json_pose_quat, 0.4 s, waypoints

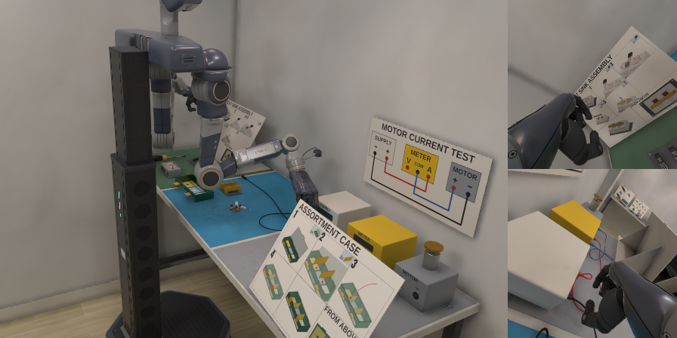R 356 -411 106, 4 0 -100, -14 -99 0, 13, tips 17 27 107, 17 67 108, 6 44 74, -10 40 66, -22 39 59. L 360 443 262, 26 22 -94, -97 4 -26, 12, tips 17 -28 106, 17 -66 108, 6 -43 74, -10 -41 66, -22 -39 59. Base. Camera -605 -1493 811, 52 77 -36, 84 -54 4
{"right": {"position": [0.356, -0.411, 0.106], "rotation": [0.000, -0.997, 0.068, -0.022], "gripper": 0.013, "thumb": [0.017, 0.027, 0.107], "index": [0.017, 0.067, 0.108], "middle": [0.006, 0.044, 0.074], "ring": [-0.010, 0.040, 0.066], "little": [-0.022, 0.039, 0.059]}, "left": {"position": [0.360, 0.443, 0.262], "rotation": [0.172, -0.694, 0.699, -0.013], "gripper": 0.012, "thumb": [0.017, -0.028, 0.106], "index": [0.017, -0.066, 0.108], "middle": [0.006, -0.043, 0.074], "ring": [-0.010, -0.041, 0.066], "little": [-0.022, -0.039, 0.059]}, "base": [0.000, 0.000, 0.000]}

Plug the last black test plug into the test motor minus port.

{"right": {"position": [0.378, -0.268, 0.127], "rotation": [-0.026, -0.987, -0.126, -0.098], "thumb": [0.018, 0.027, 0.107], "index": [0.017, 0.068, 0.108], "ring": [-0.010, 0.041, 0.066], "little": [-0.021, 0.039, 0.059]}, "left": {"position": [0.360, 0.444, 0.262], "rotation": [0.172, -0.694, 0.699, -0.014], "gripper": 0.013, "thumb": [0.017, -0.027, 0.107], "index": [0.018, -0.067, 0.108], "middle": [0.006, -0.043, 0.075], "ring": [-0.010, -0.040, 0.066], "little": [-0.021, -0.040, 0.059]}}
